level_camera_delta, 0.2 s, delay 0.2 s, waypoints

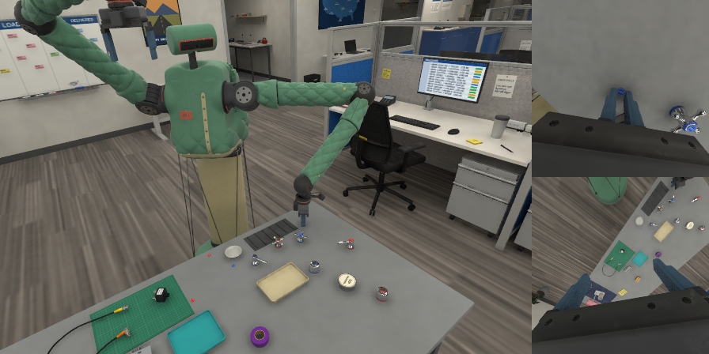R -384 97 921, 0 100 0, 100 0 -10, 110. L 125 890 1131, 0 100 0, -10 0 -99, 14. Camera 902, -3 49 87, 100 6 0

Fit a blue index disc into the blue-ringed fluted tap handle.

R501500499500500500500 L500481496500499500499
